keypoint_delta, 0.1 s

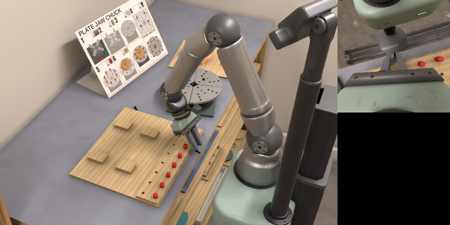R 105 1170 1205, 43 85 -31, -58 0 -81, 17. Base. Camera 1205, 0 65 76, 100 0 0

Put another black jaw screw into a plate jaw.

R500514498500499501500499501
